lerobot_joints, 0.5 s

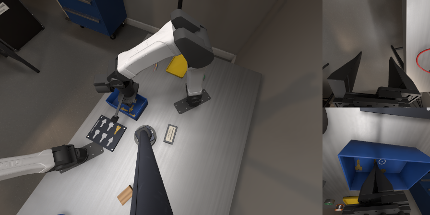R joints 67 11 111 57 98 104, 170 6 36, 14 -4 -99, 59 80 5, 0. L joints -91 24 79 78 87 9, 69 629 107, 5 -3 -100, -98 -18 -5, 75. Camera -110 -25 619, 32 -16 -93, -45 -89 0
{"right_j1.pos": 67.2, "right_j2.pos": 10.8, "right_j3.pos": 111.4, "right_j4.pos": 56.6, "right_j5.pos": 98.4, "right_j6.pos": 103.9, "right_grip.pos": 0, "left_j1.pos": -91.1, "left_j2.pos": 23.9, "left_j3.pos": 79.3, "left_j4.pos": 78.4, "left_j5.pos": 87.0, "left_j6.pos": 9.1, "left_grip.pos": 100}

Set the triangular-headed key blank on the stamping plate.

{"right_j1.pos": 72.6, "right_j2.pos": 12.2, "right_j3.pos": 113.7, "right_j4.pos": 52.2, "right_j5.pos": 105.9, "right_j6.pos": 105.1, "right_grip.pos": 0, "left_j1.pos": -91.1, "left_j2.pos": 23.9, "left_j3.pos": 79.3, "left_j4.pos": 78.4, "left_j5.pos": 87.0, "left_j6.pos": 9.1, "left_grip.pos": 100}
